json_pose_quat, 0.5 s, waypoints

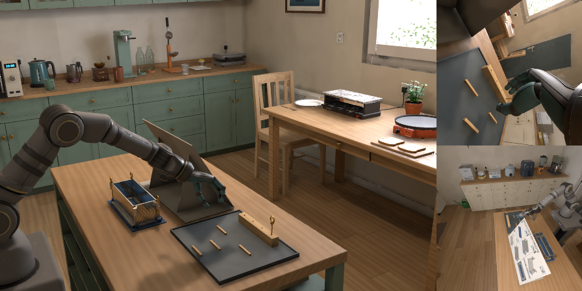R 640 -8 123, 16 -42 -90, 99 1 17, 32, tips 13 17 105, 18 62 105, 4 62 106. Base. Camera 66 -1125 716, 45 84 -31, 87 -48 -4
{"arm": {"position": [0.640, -0.008, 0.123], "rotation": [0.209, 0.698, 0.679, -0.091], "gripper": 0.032, "thumb": [0.013, 0.017, 0.105], "index": [0.018, 0.062, 0.105], "middle": [0.004, 0.062, 0.106]}, "base": [0.000, 0.000, 0.000]}

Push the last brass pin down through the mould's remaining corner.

{"arm": {"position": [0.754, -0.134, 0.126], "rotation": [0.236, 0.702, 0.669, -0.064]}}
